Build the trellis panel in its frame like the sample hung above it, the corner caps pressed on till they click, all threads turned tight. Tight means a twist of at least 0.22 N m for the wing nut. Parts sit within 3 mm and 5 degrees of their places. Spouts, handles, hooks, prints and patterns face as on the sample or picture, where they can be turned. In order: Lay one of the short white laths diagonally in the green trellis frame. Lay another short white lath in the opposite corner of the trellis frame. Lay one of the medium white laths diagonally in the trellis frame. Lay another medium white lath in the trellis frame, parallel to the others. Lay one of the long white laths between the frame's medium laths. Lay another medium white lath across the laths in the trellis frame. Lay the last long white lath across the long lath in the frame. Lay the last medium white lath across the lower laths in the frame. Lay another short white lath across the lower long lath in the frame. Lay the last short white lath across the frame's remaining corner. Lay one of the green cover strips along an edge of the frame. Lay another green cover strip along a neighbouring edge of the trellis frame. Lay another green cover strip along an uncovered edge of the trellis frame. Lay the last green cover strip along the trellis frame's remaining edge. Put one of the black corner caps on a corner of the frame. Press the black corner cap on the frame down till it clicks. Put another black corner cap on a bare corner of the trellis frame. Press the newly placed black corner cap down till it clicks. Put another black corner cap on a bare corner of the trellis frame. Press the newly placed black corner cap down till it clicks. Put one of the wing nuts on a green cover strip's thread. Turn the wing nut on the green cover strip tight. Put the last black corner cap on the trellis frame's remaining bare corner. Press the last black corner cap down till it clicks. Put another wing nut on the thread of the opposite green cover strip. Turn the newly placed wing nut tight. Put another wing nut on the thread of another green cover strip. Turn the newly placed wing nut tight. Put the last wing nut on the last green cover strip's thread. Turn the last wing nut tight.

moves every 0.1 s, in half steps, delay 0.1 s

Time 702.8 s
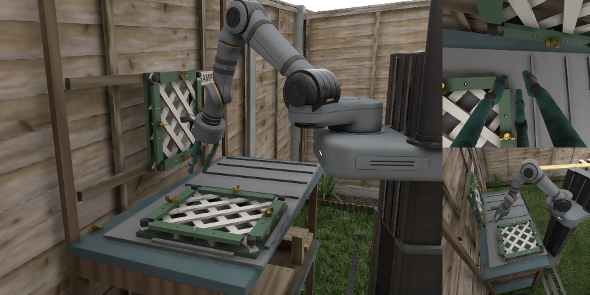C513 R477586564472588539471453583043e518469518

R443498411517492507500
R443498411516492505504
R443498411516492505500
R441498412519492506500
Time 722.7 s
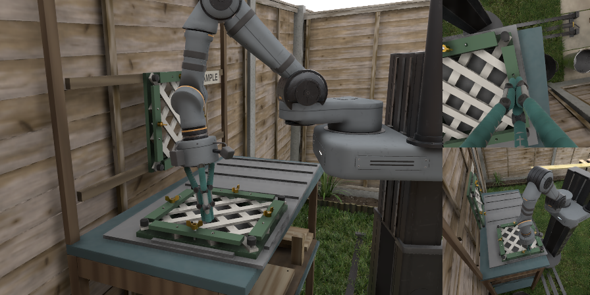C513 R492592471513599489518487403002e501463482

R499500498496464505500
R498500497497464507500
R498502497499464506500
R498502497498464504500
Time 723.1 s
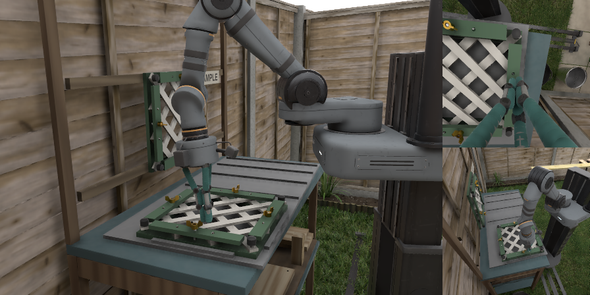C513 R491592471512599491545486412002e501463481

R496500498498464504500
R497500500498462504500
R497500500499462506500
R496500498499464506500
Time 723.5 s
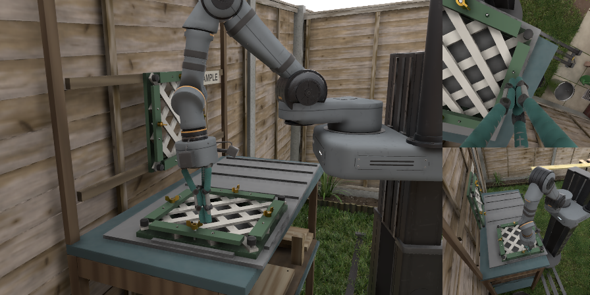C513 R491592470511599493569487429002e501463479

R496500498498464504500
R496500498498464504500
R497500500498464504500
R497500500498464504500
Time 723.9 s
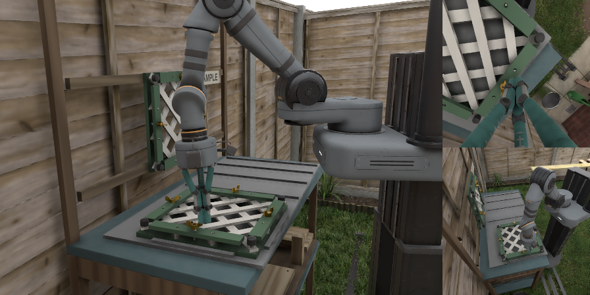C513 R490592470509599494586489451002e502463478

R496500498498462504500
R494500499500464503500
R494500499501464504500
R494502499499464506500
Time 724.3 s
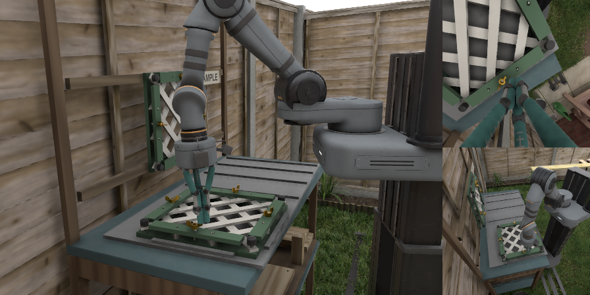C513 R489592470508600496597491477002e502463478

R494502499498462504500
R494500499500462503500
R493500500500464503500
R494500499500464503500
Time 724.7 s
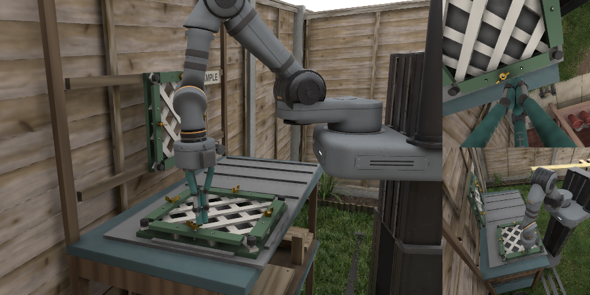C513 R488592470506600497600494506002e502463477

R494500499500464503500
R493498500501464504500
R493498500500462503500
R493498500500462503500
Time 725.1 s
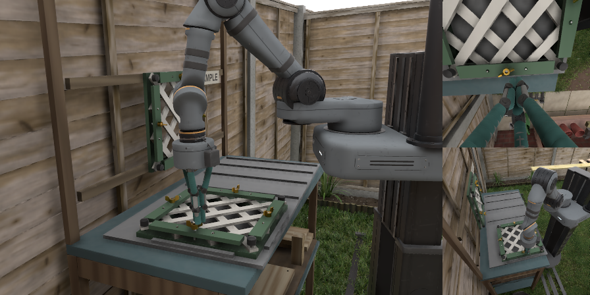C513 R486592470504600498594497534002e502463476

R493500500500464503500
R493498500500464503500
R492498499500464503500
R492498499500466503500
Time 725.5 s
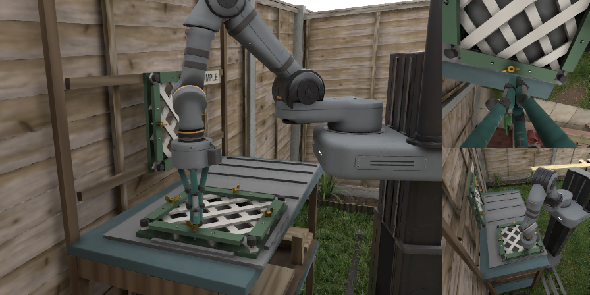C513 R485592470503600499581498559002e502463477

R496500501500478503500
R498500501
hold
hold
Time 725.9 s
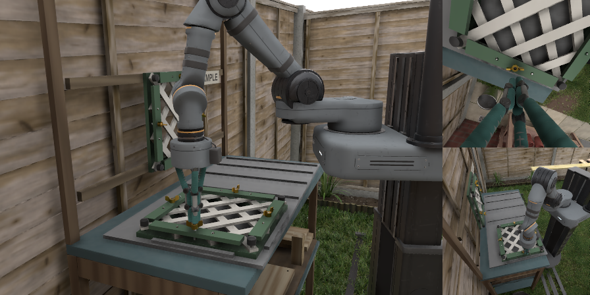C513 R484592470501600499572500569002e503463477

R497498500501484502500
R493498500501470502500
R493502500501472502500
R497508500501482502500
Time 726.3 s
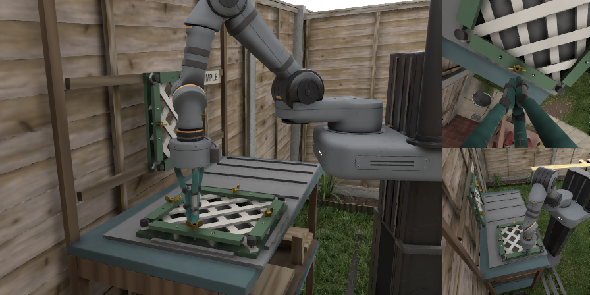C513 R483591470501600500562500579002e503462477

R499506498500490500500
R500502500
hold
hold
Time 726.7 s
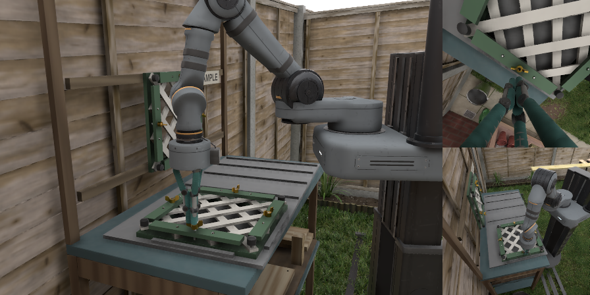C513 R483592470501600500556500583002e502463477

hold
R502508499
R502514499
R502516499
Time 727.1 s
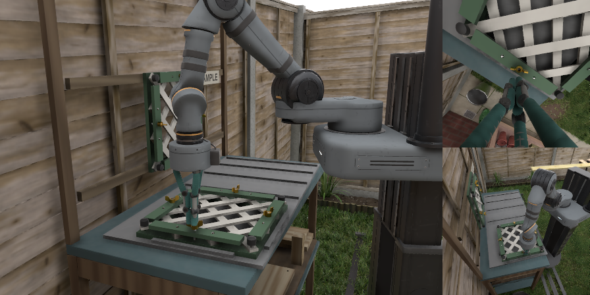C513 R483594470501600500557500582002e501464476

R502514499
R497510500
R490504503
R478500511
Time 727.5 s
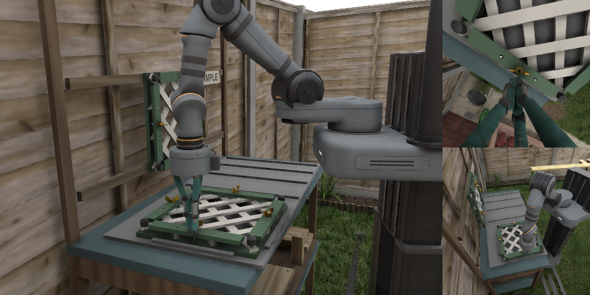C513 R482596470501600500556500583002e499466476

R471500521498498501500
R475500533
R485500543500498500500
R502500548
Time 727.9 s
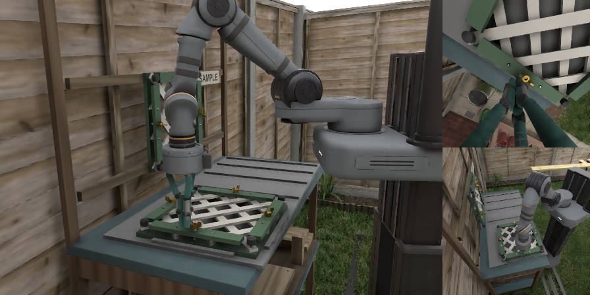C513 R477596475500600499556500583002e497467480

R521500546501498502500
R538498529500496500500
R547498510
R550500491502498499500
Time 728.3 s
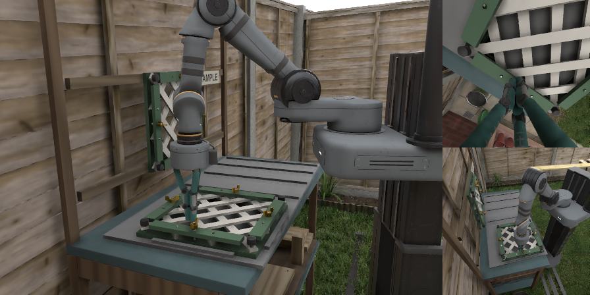C513 R482596483499600499554501584002e498466487

R544502473502498499500
R527502456500496497500
R505500449
R483500456500498500500
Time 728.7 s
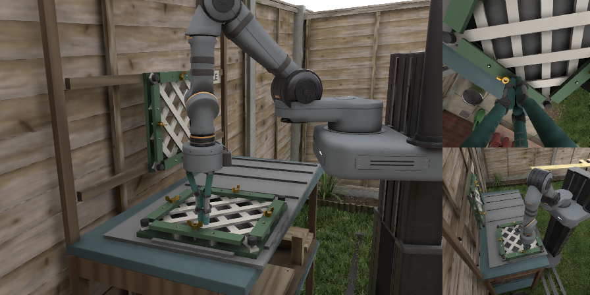C513 R490596476500600500552500585002e500464481

R465500461498496501500
R452500478
R447500499500498500500
R455500523500498500500
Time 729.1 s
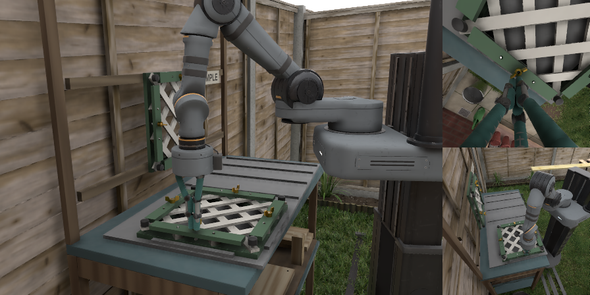C513 R482596470501600500551500586002e499466476

R468500538
R485500548500498503500
R505500551500496503500
R528500542
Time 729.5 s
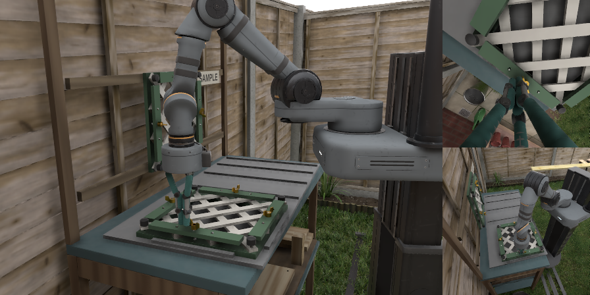C513 R477596478500600499549501587002e497467483

R542500527502498499500
R551500505502498499500
R551500485502496499500
R540502466
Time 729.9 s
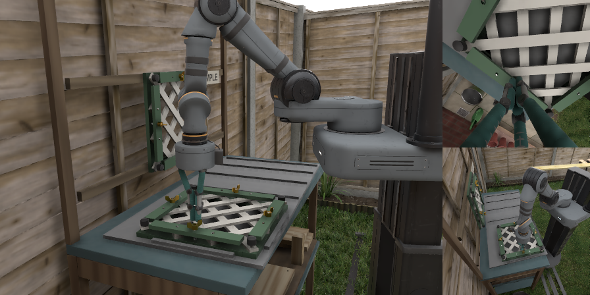C513 R485596482499600500548501588002e499465486

R521502455
R499500451499498498500
R479500454499496498500
R461500467
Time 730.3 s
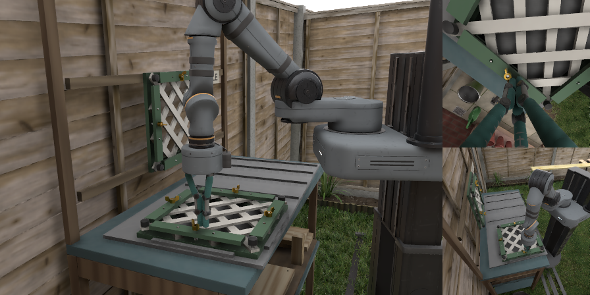C513 R489597474501600500546499589002e500465479

R447500482500496503500
R448500506
R457500526498498501500
R472500543
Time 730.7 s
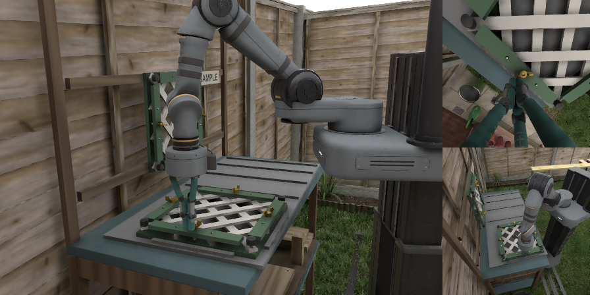C513 R480597471501600500544499590002e498467477

R490500551500498503500
R512500548501498502500
R533500538500498500500
R546500519500496500500
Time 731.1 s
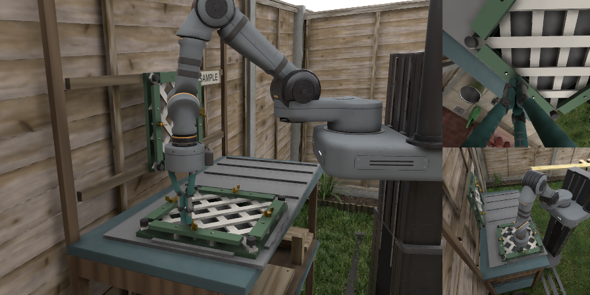C513 R479597481499600499543501590002e497467485

R553500501
R548500480
R535500463500498497500
R513502453500496497500
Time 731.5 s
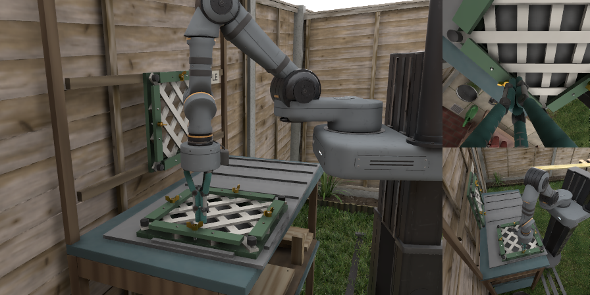C513 R489597480500600499541501591002e499465485

R493502453
R472500458500496500500
R456498470
R449500490
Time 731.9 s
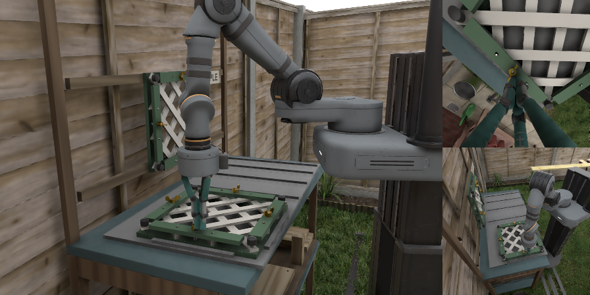C513 R486597471501600500539499592002e500466477

R451500514498498501500
R463500534
R477500546500498503500
R499500550501496502500
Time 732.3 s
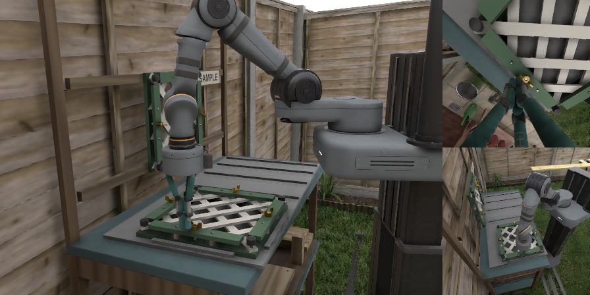C513 R477597474501600499537500593002e497468480

R519500546
R536500533500498500500
R548500515
R550500494502498499500
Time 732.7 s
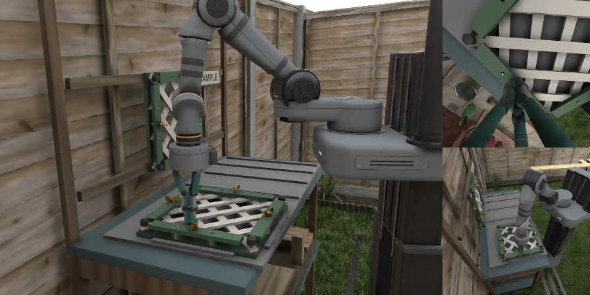C513 R482597483500600499535501593002e498466487

R542498477500496497500e516494481
R525484480e526486496
R507472493e527478507
R490480493e514490505
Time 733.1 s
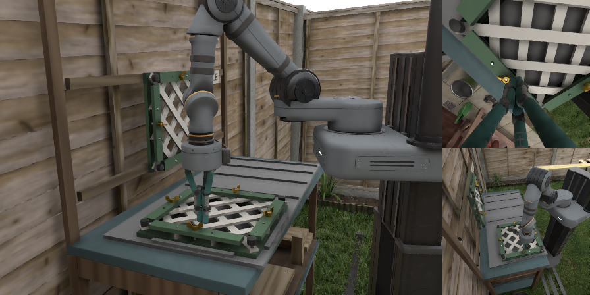C513 R489595479500600500534500594002e501464485

R479498488500500500540
R473506483500500500540
R474506484500500500540
R485502493500500500540
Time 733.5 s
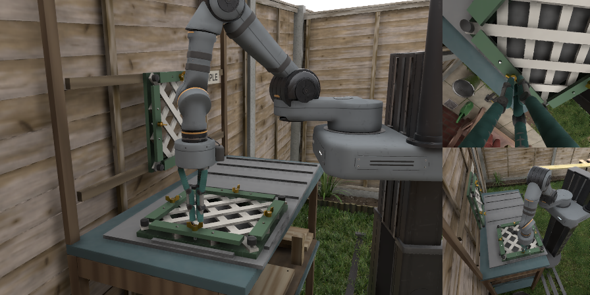C513 R484594477501600500534500594013e502464484

R496500498
R500500500
hold
hold
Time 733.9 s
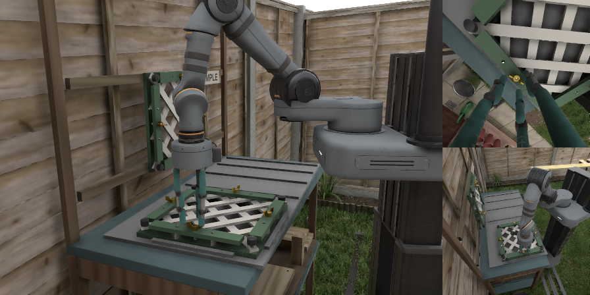C513 R483594476501600500534500594048e501465484

hold
R500500500500474500500
R500502500500450500500
R500512500500462503500
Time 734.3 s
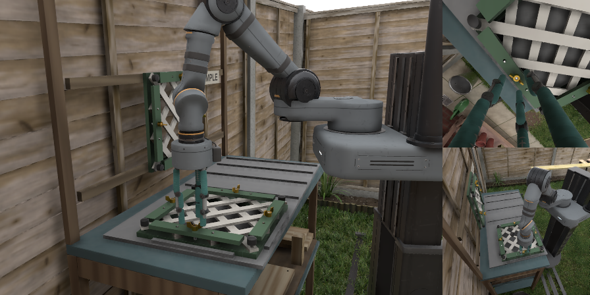C513 R483594476501600500521500598049e501465484

R501520502500488503486
R501524502
R500522500
R499512498500500500500
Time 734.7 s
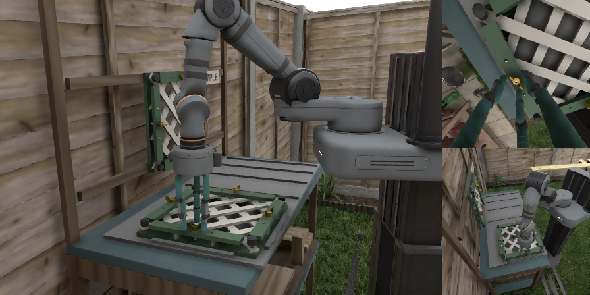C513 R483598476500600500510500600040e499467483

R500504500
hold
R500500500500500500465
hold
hold
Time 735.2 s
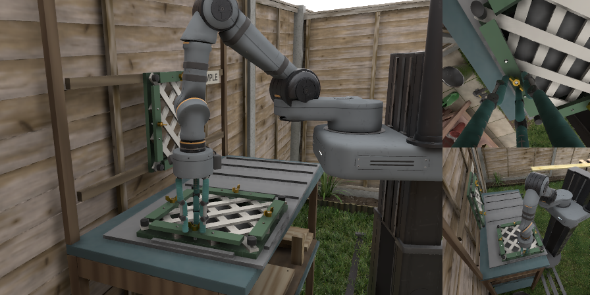C513 R483599476500600500510500600035e498469483

hold
hold
hold
hold
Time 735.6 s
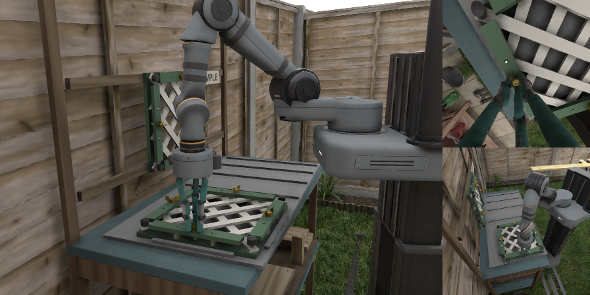C513 R483599476500600500510500600018e498469483

hold
hold
hold
R500500500497544500500
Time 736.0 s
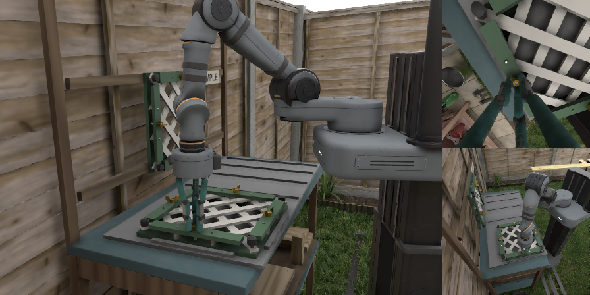C513 R483599476500600500510500600017e498469482

R500500500497588500500
R500500500499602498500
R500500500499602498500
R500500500499602498500
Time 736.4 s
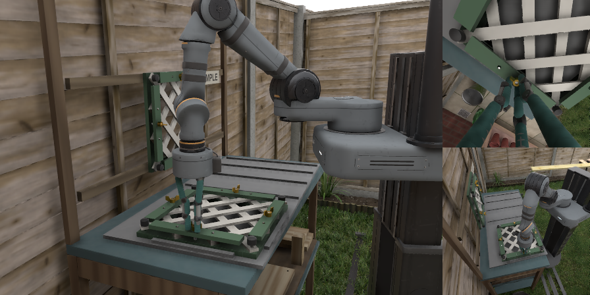C513 R483599476500600500558500581017e497468482

R500500500499602498500
R500500500498604501500
R500500500498604501500
R500500500498602501500
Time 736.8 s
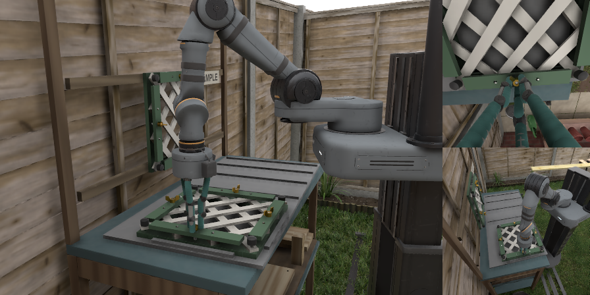C513 R483600477500600500599500517017e496468481

R500500500498602501500
R500500500498602501500
R500500500498602501500
R500500500498602501500
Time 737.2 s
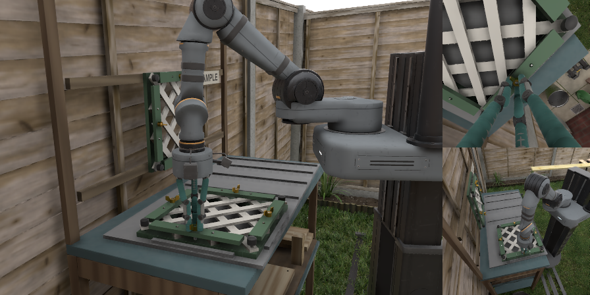C513 R483600477500600500582500442017e496468480

R500500500500602500500
R500498500500602500500
R500498500500596500500
R498498501500558500500
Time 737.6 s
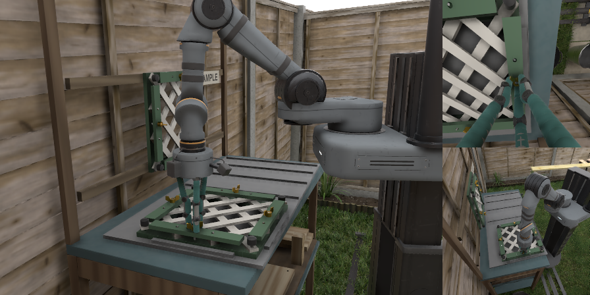C513 R483600477500600499508499400017e496468479

R498498501500520500500
hold
hold
R501498502500534500500
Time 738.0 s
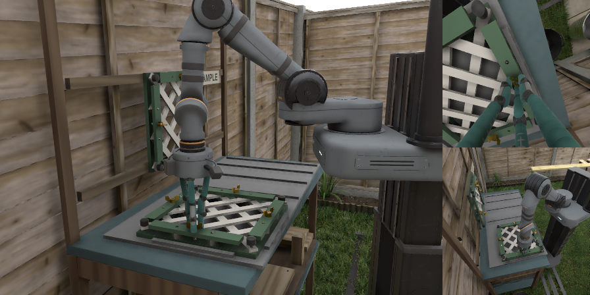C513 R483600477500600499491499400017e496468479

R503500500500570500500
R503498500500584500500
R503498500502584499500
R503498500502584499500
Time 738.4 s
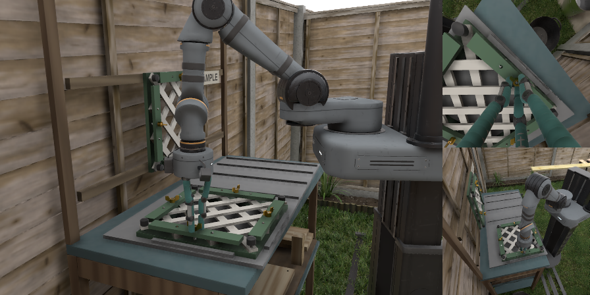C513 R483600477499600499451499413017e497468479

R503500500500578500500
R501500502500550500500
hold
hold
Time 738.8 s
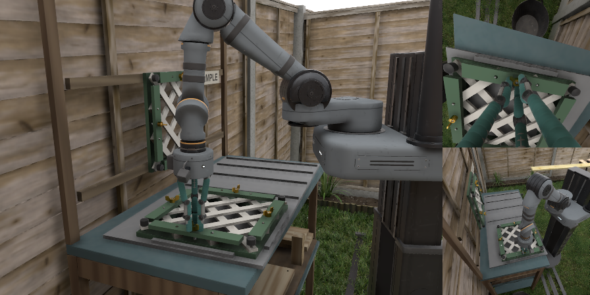C513 R483600476499600500414499448017e497468478

hold
R501498502499538498500
R503498500499574498500
R503500500499588498500e511504495
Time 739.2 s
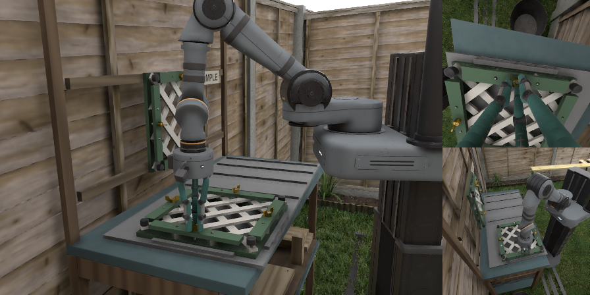C513 R483600476499600499409499458017e498468478

R503500500499584498500
R503500500500556497500
R504500502500526497500
hold
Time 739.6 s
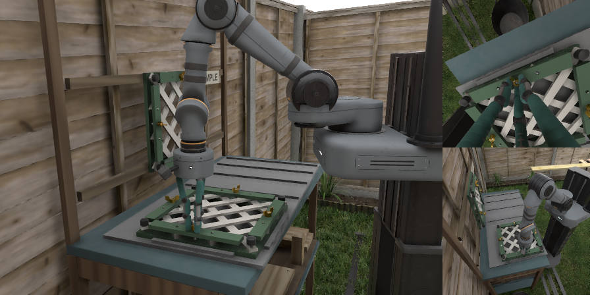C513 R483600476499600500400499508017e499469477

hold
R504500502499508498513
hold
hold
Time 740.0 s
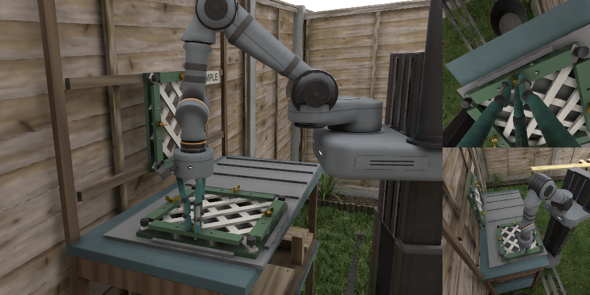C513 R483600476499600500401499510017e499469477

hold
R497500502
hold
hold
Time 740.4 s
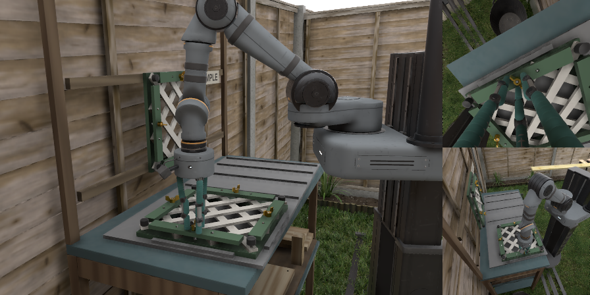C513 R484600477499600499401500513030e499469477

hold
hold
R500488500
R500474500
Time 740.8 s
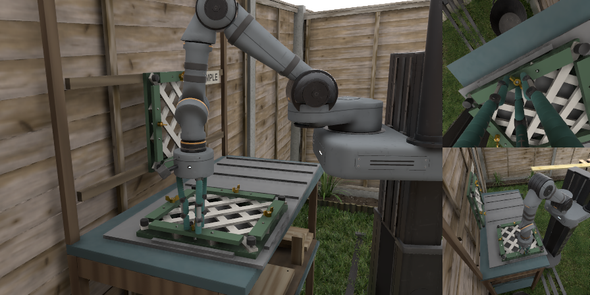C513 R484600476500600499401500513030e499469477

R500462500
R500450500
R500436500
R502426499502500499516
